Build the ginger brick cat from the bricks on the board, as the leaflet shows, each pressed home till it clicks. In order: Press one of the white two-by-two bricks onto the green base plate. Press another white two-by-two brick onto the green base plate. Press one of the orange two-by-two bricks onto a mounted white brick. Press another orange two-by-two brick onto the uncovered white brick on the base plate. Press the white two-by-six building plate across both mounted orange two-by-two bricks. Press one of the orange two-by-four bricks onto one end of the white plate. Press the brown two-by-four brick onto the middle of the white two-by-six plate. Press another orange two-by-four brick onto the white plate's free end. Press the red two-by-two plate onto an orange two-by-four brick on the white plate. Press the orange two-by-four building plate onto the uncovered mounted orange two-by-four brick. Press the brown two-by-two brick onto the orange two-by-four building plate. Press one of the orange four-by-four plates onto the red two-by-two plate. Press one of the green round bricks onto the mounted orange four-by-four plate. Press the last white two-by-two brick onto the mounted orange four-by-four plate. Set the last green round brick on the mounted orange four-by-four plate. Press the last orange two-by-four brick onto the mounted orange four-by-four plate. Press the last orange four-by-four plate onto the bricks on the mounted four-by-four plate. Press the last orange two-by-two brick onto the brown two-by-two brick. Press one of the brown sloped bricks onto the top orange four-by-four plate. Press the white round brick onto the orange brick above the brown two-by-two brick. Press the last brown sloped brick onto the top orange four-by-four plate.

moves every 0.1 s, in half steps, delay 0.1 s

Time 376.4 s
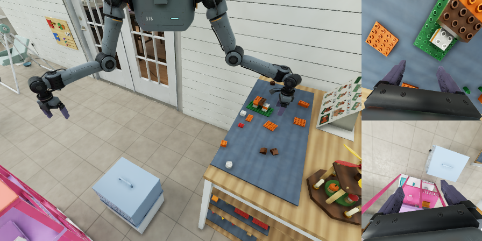C545 R320677439500600500600500492094e387624499 L655699468500600500529500596081e578622507

L500502500
hold
B499501500
B495504500
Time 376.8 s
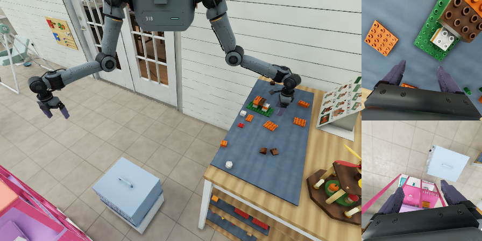C545 R320677439500600500600500492094e387624500 L655699468500600500530500596081e578622507

B487509501
B478515501
B469522501
B461527501
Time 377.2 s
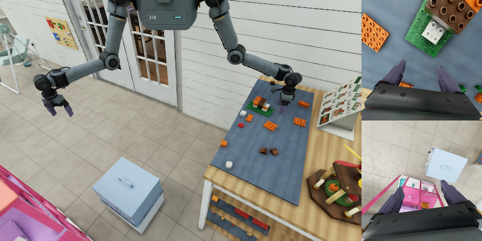C545 R327677446500600500600500493094e394624508 L661699477500600500529500596081e585622516

B455531501
B451535501
B448537502
B447537502
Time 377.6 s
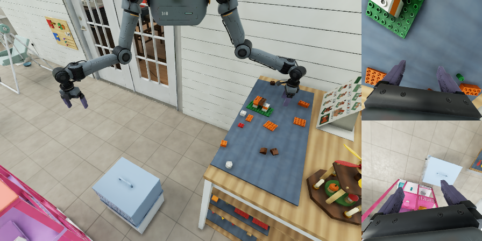C545 R344677466500600500600500493094e410624527 L678699498500600500529500596081e602622537

B448536502
B450535501
B454532501
B459528501
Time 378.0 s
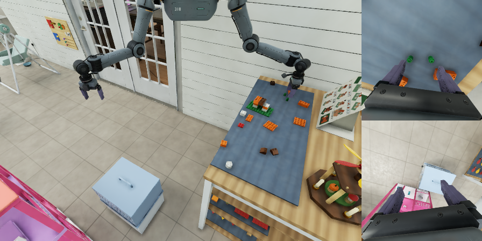C545 R361678487500600500600500494094e427624548 L696699520500600500529500596081e619622558

B466524501
B475518501
B484512501
B493505501
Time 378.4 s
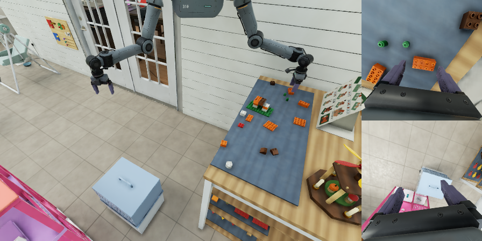C545 R371678498500600500600500494094e437624559 L705699532500600500528500596081e628622570

hold
L497500497
hold
hold
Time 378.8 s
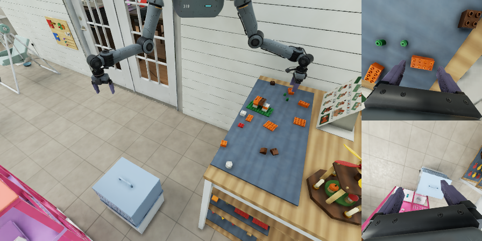C545 R371677497500600500600500494094e437624559 L705699532500600500528500596081e628622570

hold
hold
L500512500
L499524503
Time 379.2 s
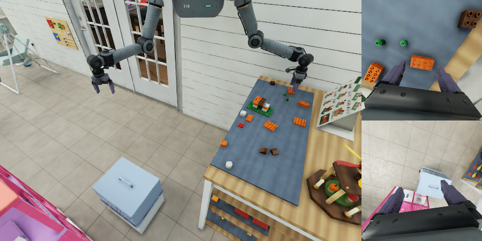C545 R371677497500600500600500494094e437624559 L705700532500600500528500596081e628622570

L499530503
L501532502
L502524499
L500514500
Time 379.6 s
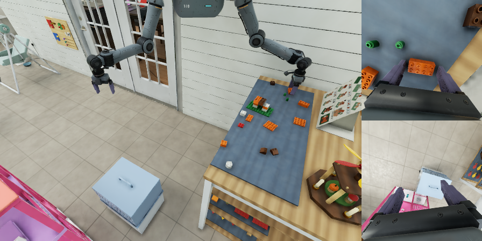C545 R371677498500600500600500494094e437624559 L705706532500600500528500596081e631621570

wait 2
L500500500500500500460
L500500500500500500460
L500500500500500500460
hold
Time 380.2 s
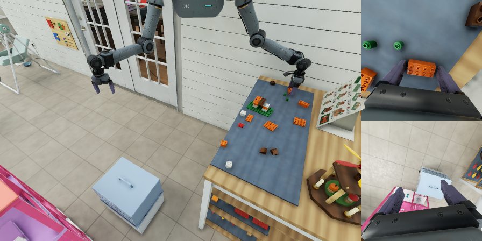C545 R371677498500600500600500494094e437624559 L705707532500600500528500596081e631621570

L500500500500500500460
L500500500500500500460
L499498498500502500490
L496482495500504500490
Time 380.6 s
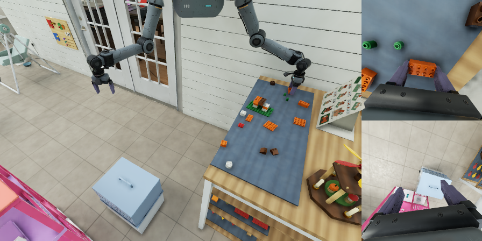C545 R371677498500600500600500494094e437624559 L705707532500600500528500596063e631621570

L487466488500506500490
L464456473500510500500
L444450457500512500500
L428454443501512502500
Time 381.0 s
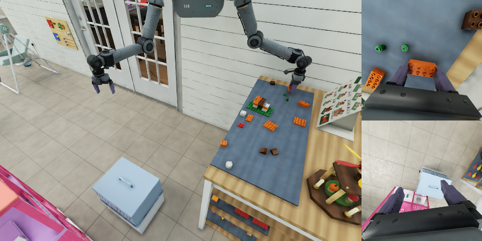C545 R371678498500600500600500494094e437624559 L700699528501600500534500594063e622625569

L420462438501514502500
L416468433500514500500
L414474434500512500500
L413478432501512502500
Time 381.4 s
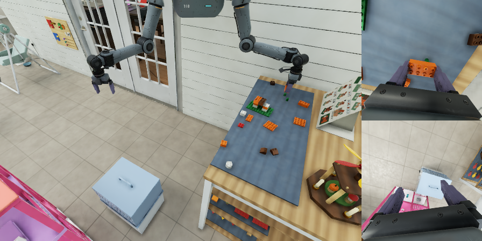C545 R371677497500600500600500494094e437624559 L684692516501600500542500591063e612629566

L413482432501512502500
L415484431500514500500
L413486432498514501500
L413490432499512503500
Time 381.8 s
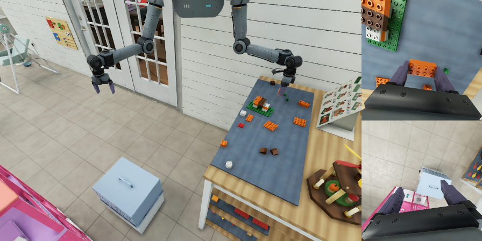C545 R371677498500600500600500494094e437624559 L663687499501600500552499585063e601631563

L413492432501512502500
L424494438500512500500
L434498448500512500500
L452504462500510500500
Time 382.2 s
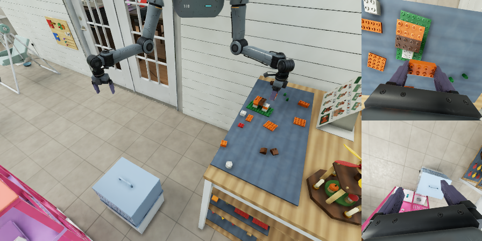C545 R371677497500600500600500494094e437624559 L645685485500600500560500580063e598630559

L469506475498508501500
L485504488
hold
hold
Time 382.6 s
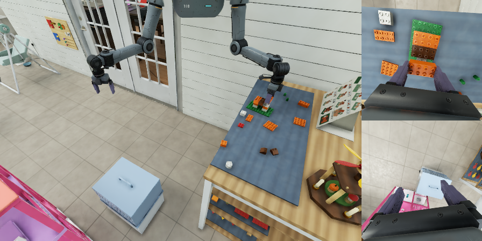C545 R371677498500600500600500494094e437624559 L639686481500600500563500577063e597630559

hold
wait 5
L502508499
L502516499
L500522500
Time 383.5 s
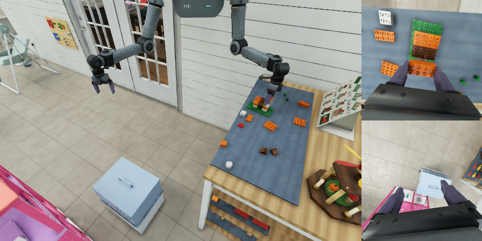C545 R371677497500600500600500494094e437624559 L639687480500600500563500577063e598630559

L500526500
L500524500
L500518500
L498512501
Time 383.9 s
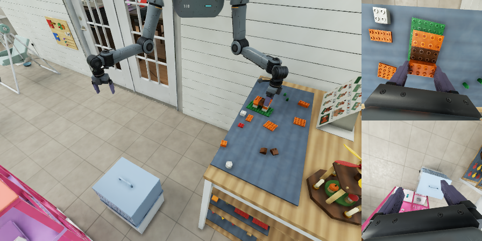C545 R371677498500600500600500494094e437624559 L639692480500600500563500577063e600630560

L496508501
L499504503
L500504504
hold
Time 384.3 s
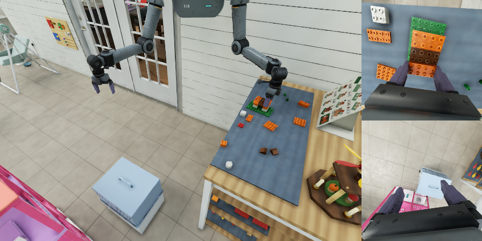C545 R371677497500600500600500494094e437624559 L639693480500600500563500577063e600630560

L497504503
L496504501
L496504500
L497504499
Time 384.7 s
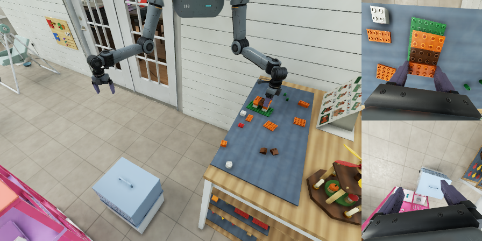C545 R371678497500600500600500494094e437624559 L639693481500600500563500577063e600630560

L499504498
L500504500
L501504502
L500506504
L500508504
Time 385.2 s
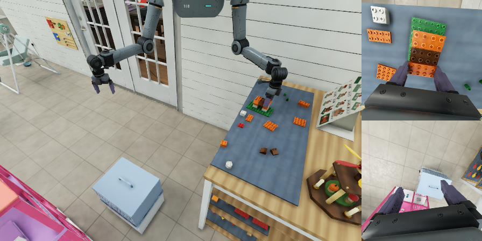C545 R371677497500600500600500494094e437624559 L639693480500600500563500577063e600630560

L498512505
L498516505
L496520508
L496524508
hold
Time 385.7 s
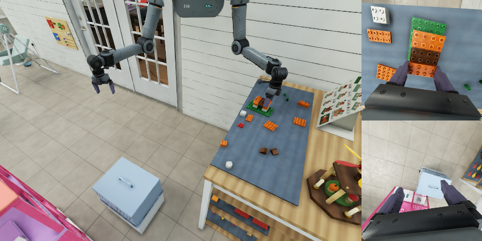C545 R371678497500600500600500494094e437624559 L639693480500600500563500577063e600630560

hold
hold
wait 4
L498512505
L500502504
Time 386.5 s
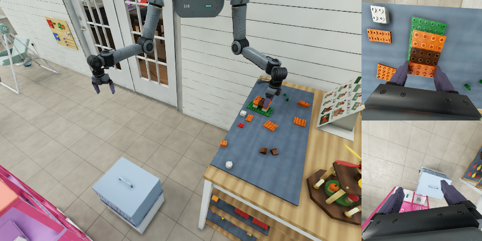C545 R371678497500600500600500494094e437624559 L639693480500600499563500577063e600630560

L501494502
L502486499
hold
hold
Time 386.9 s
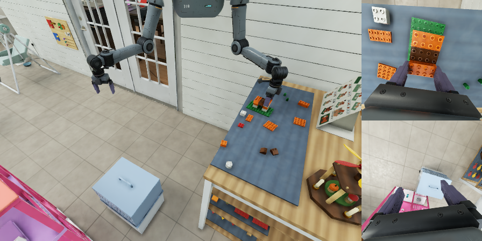C545 R371677497500600500600500494094e437624559 L639691480500600500563500577063e599630560

hold
hold
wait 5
L500504500
L498510501
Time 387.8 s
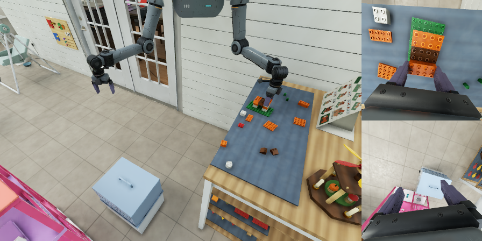C545 R371677498500600500600500494094e437624559 L639692480500600500563500577063e599630560

L498512501
L499508503
L499504503
L497502503
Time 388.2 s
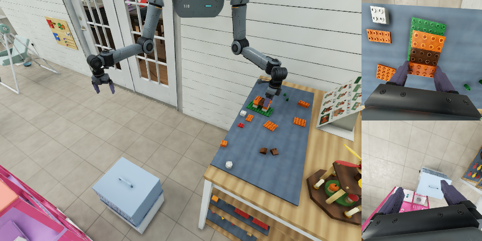C545 R371677497500600500600500494094e437624559 L639693481500600500563500577063e600630560

hold
L497502499
hold
L499502496
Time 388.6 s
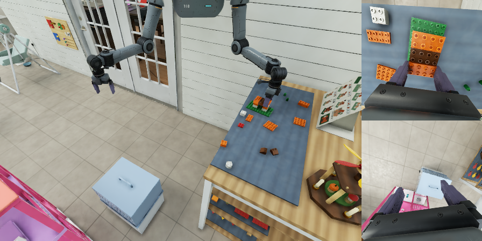C545 R371677497500600500600500494094e437624559 L639693481500600500563500577063e600630560

L500502496
L502502495500500500500
L503502497
L504502499
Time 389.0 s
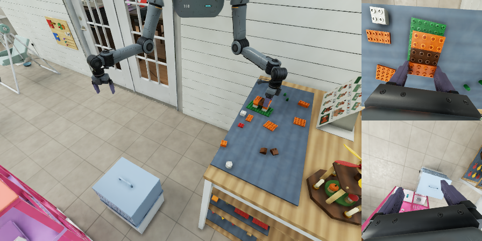C545 R371677498500600500600500494094e437624559 L639694481500600501563499577063e600630560

L503502501
L501502504
hold
L499502503
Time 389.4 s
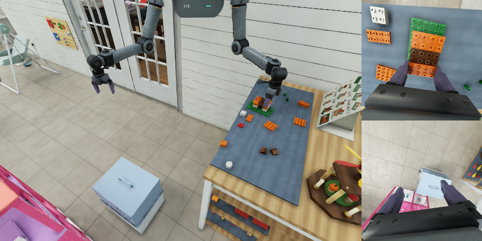C545 R371677497500600500600500494094e437624559 L639694481500600500563500577063e600630560

L498504501
L498506501
L498510501
L499514503
L497516503
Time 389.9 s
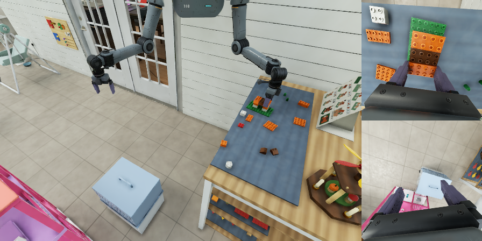C545 R371677497500600500600500494094e437624559 L639694481500600500563500578063e600630560

L498516505
hold
hold
L499508503
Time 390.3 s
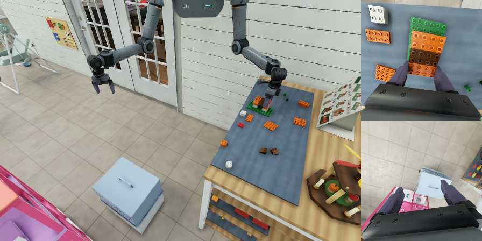C545 R371678497500600500600500494094e437624559 L639694481500600499563500577063e600630561

L500502500503500501513
L500500500
hold
hold
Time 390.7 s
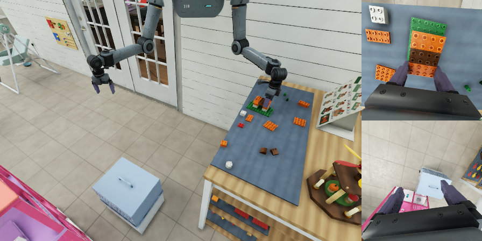C545 R371677497500600500600500494094e437624559 L639694481500600500563500578063e600630560

hold
hold
L500496500
L500480500
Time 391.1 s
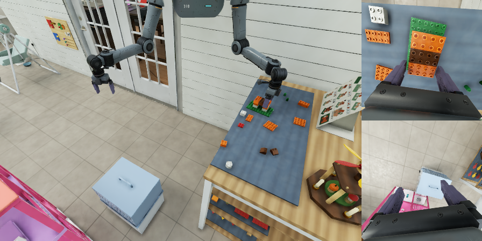C545 R371677497500600500600500494094e437624559 L639694481500600500563500578076e600630560

L499464498500502500500
L493462492500510500500
L485468488500520500500
L473470480500530500500
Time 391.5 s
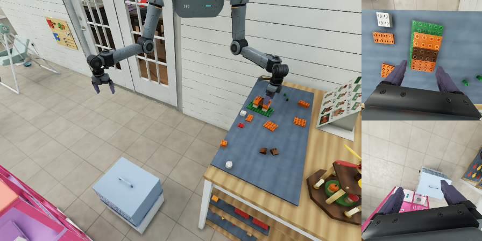C545 R371677497500600500600500494094e437624559 L637686480500600500569500572076e597630558

L462472471500536500467
L453476464500538500500
L447482460500538500500e490492467
L444490459500538500500e494490466
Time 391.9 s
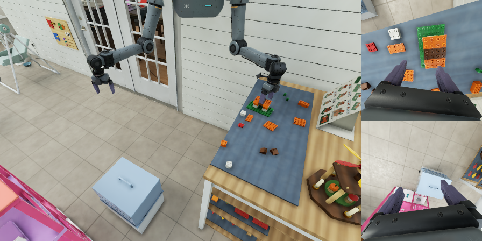C545 R371677498500600500600500494094e437624559 L627681472500600500587500550074e595629553

L444496459500538500500
L442502459501538502500
L442506459501538502500
L444510459500538500500
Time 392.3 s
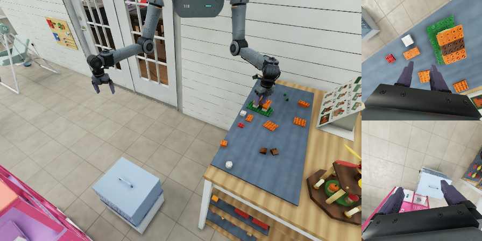C545 R371677498500600500600500494094e437624559 L615681463500600500597500523043e594627546

L447516460500538500500
L447520460499538503500
L447524460499536503500
L448528462500536500500
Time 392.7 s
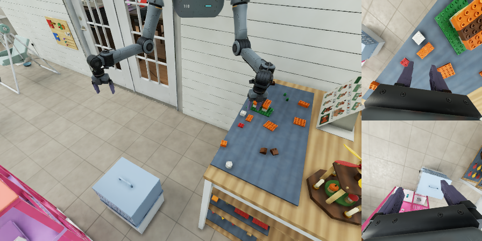C545 R371677498500600500600500494094e437624559 L603686454500600500600500494043e597623539

L451532465500538500500
L459536470498538501500
L468536478498538501500
L477534483500538500500
